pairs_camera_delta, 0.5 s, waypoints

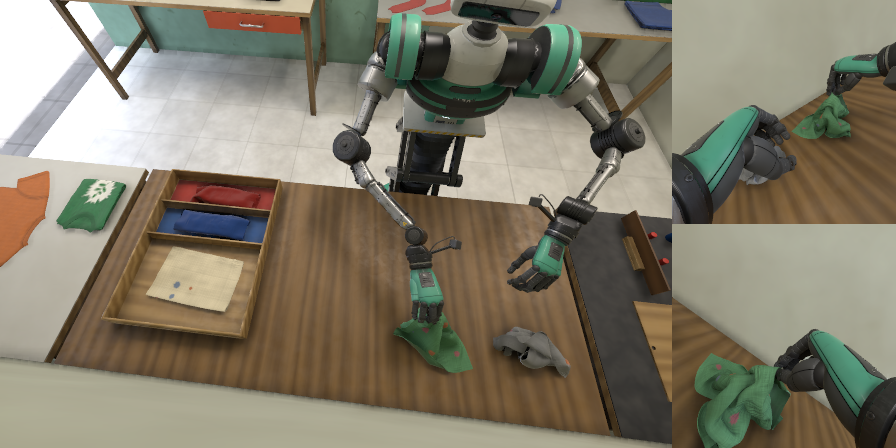R 253 251 802, 9 88 47, 5 46 -89, 0, tips 16 43 124, 23 55 127, 7 44 124, -13 47 121, -27 49 109. L 478 140 809, -39 59 71, 30 -64 70, 26, tips 15 -26 124, 21 -68 125, 4 -67 125, -12 -68 122, -28 -70 109. Base. Camera 962, 1 -48 -88

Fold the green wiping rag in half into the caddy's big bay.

R: position x=+5 y=-83 z=-53 rotation rx=+2.6 ry=-5.3 rz=-8.4 thumb thumb_x=+4 thumb_y=+32 thumb_z=-18 index index_x=-4 index_y=-22 index_z=-10 middle middle_x=-2 middle_y=-7 middle_z=-4 ring ring_x=+0 ring_y=+0 ring_z=+0 little little_x=+0 little_y=+0 little_z=+0 | L: position x=+11 y=-26 z=+4 rotation rx=+6.5 ry=-1.4 rz=+8.8 grip=+1 thumb thumb_x=+0 thumb_y=+0 thumb_z=+0 index index_x=+0 index_y=-1 index_z=+0 middle middle_x=+0 middle_y=+0 middle_z=+0 ring ring_x=+0 ring_y=+0 ring_z=+0 little little_x=+1 little_y=+0 little_z=+0 | base forward=+0 left=+0 turn_left=+0.0
